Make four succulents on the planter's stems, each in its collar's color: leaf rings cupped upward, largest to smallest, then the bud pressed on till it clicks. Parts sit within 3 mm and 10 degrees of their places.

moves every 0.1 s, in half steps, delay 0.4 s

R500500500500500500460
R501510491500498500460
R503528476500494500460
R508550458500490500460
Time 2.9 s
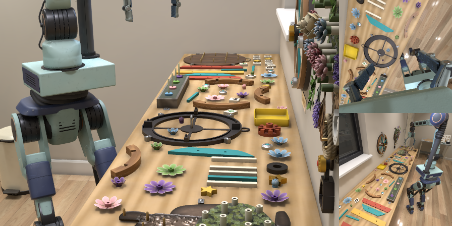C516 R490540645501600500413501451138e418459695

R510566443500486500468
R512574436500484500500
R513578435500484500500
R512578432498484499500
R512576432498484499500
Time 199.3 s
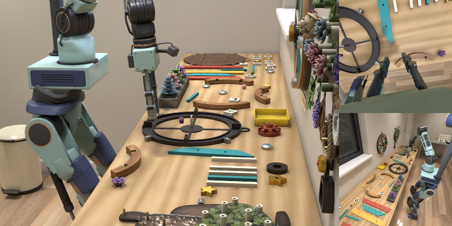C516 R487601615508600500490501401044e460483685

R458518398498500503500
R457522400498500503500
R460534406498498503500
R464548414498498503500
R476554440
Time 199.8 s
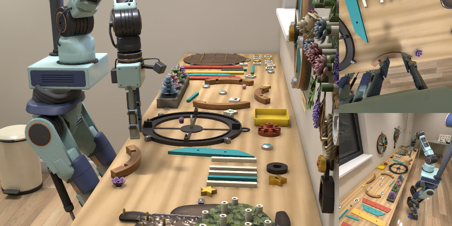C516 R475606587503600501492501400044e459500665

R486552465
R497530486
R502510497
hold
hold
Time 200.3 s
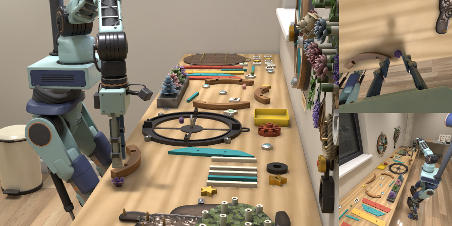C516 R467618568500600501493501400044e453522650

hold
hold
R503516499500502500500
R504534498500506500500
R502540497
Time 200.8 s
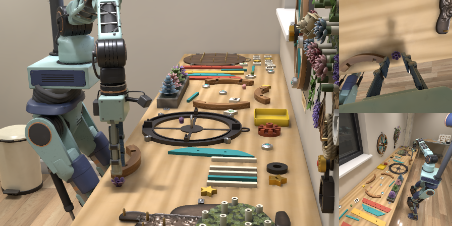C516 R467620568500600500493500400044e453522650

R501534498
R500522500
R500512500
hold
hold
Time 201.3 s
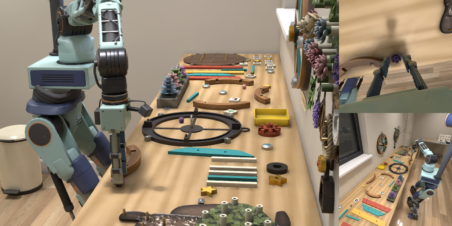C516 R468628567500600500490500400044e453527649

R500500500500500500487
hold
hold
hold
hold
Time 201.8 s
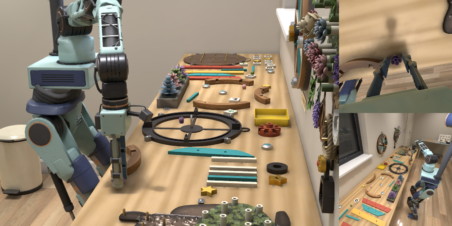C516 R468628567500600500490500400043e453528648

hold
R500474500
R500446500
R500418500
R499404502
R500394500
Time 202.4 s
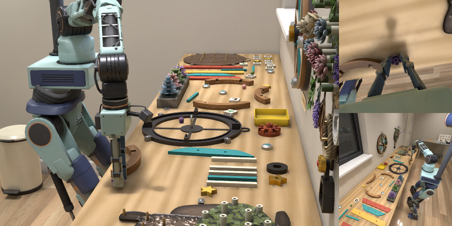C516 R468627567500600500490500400033e453527649

R500396500
R500414500
R500436500
R498466499
hold
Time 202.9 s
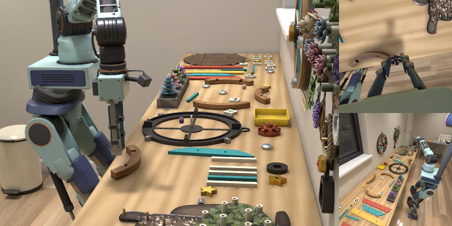C516 R468602567501600500490500400033e452515652

hold
hold
hold
B500501500
B500504500
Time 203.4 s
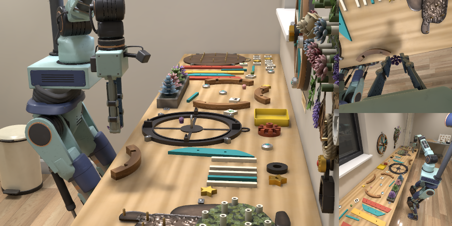C516 R468593567500600500490500400033e450513653

B500507500
B500511500
B500513500
B500516500
B500519500
B500522500
B500524500
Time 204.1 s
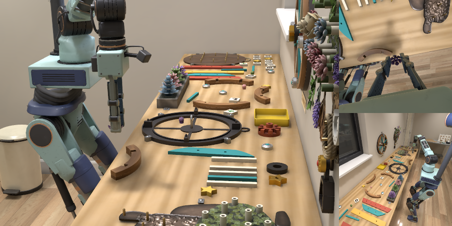C516 R468593571500600500490500400033e451513657

B500526501
B500528501
B501530500
B501532500
B500534500
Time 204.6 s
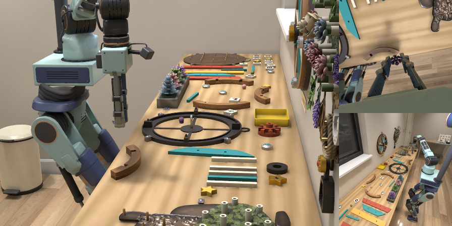C516 R470593582500600500490500400033e453513669

B500535500
R500500500 B500537500
B500539500
B500538501
B500540501
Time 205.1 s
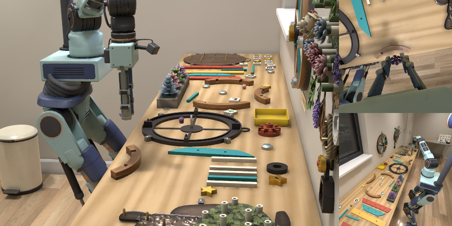C516 R473593599500600500490500400033e456513686

B501540500
B501539500
B500539500
B500539500
B500539500
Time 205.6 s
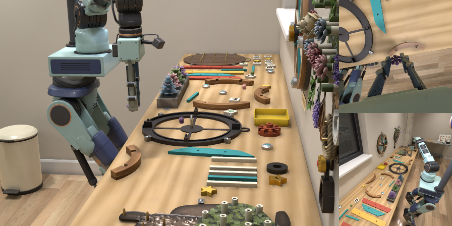C516 R477593620500600500490500400033e459513707

B500538501
B500538501
B500536500
B501535500
B501534500
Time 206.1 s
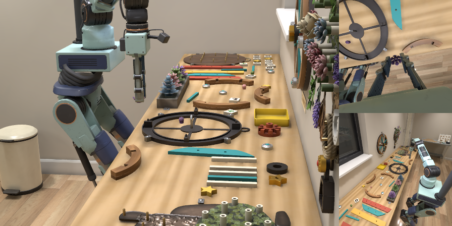C516 R480593641500600500490500400033e463513728

B500532500
B500529500
B500527500
B500525500
B500522501
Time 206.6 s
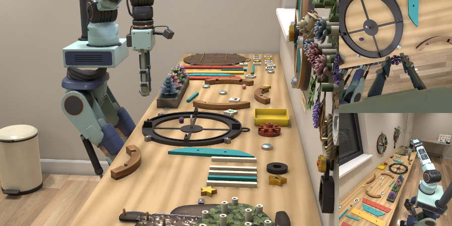C516 R483593660500600500491500400033e466513747

B500520501
B500517500
B500514500
B500512500
B500509500
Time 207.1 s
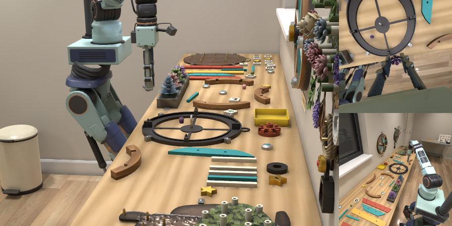C516 R485593673500600500491500400033e468513760

B500506500
hold
hold
hold
R507500523500498500500
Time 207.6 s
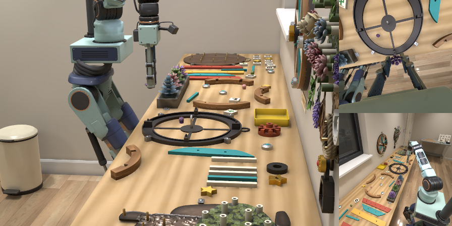C516 R486593680500600500491500400033e468513766

R511500550500496500500
R519500578500494500500
R522502596500492500500
R522502604500492500500
R521502605502492501500
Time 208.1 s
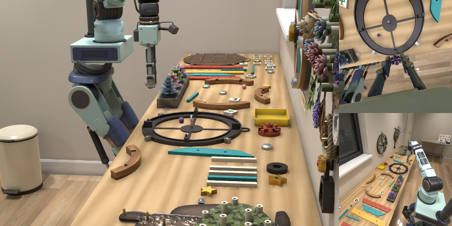C516 R487593683501600500492500400033e470507770

R523502606502492501500
R525502608502492501500
R521502605502492501500
R521504605502494501500e501460567
R523504606502492501500e499462566
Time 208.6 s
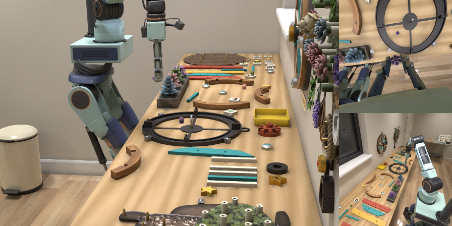C516 R493594709501600499499499400033e474486790

R523502606502492501500e494464562
R522502601502492501500
R522502604502492501500
R524502605502492501500
R522502604503494499500
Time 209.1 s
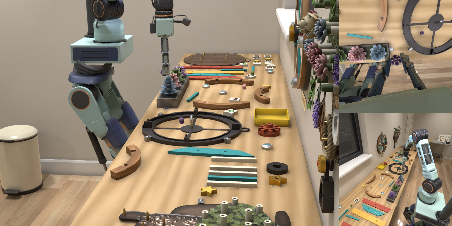C516 R499594738501600499506499400033e473473808

R522502604503492499500
R523502606502492501500
R522502601502492501500
R523502602502492501500
R521502605500492500500
